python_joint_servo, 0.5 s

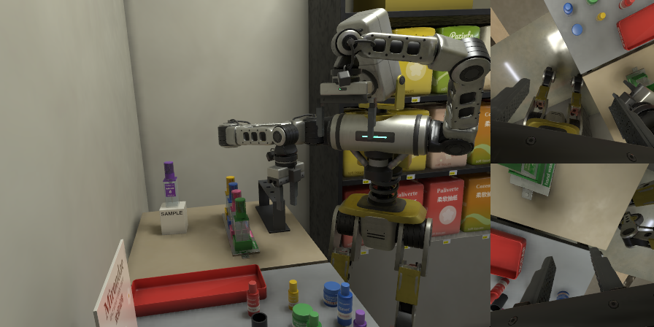R joints 90 58 -83 128 -85 96 -1, 340 -199 1002, 0 0 -100, -95 32 0, 47. L joints 138 6 -106 71 138 -98 61, 404 -9 1237, 0 0 -100, 0 -100 0, 110. Torso joints 422. Base. Camera 1290 244 1395, -83 -51 -24, -51 86 -5
right.servo_j([1.576, 1.009, -1.441, 2.237, -1.488, 1.669, -0.014])
right.gripper.move(0.047)
left.servo_j([2.400, 0.098, -1.852, 1.230, 2.401, -1.705, 1.068])
left.gripper.move(0.110)
torso.move(0.422)
base.move(0.000, 0.000, 0.000)

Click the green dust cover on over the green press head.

finish()
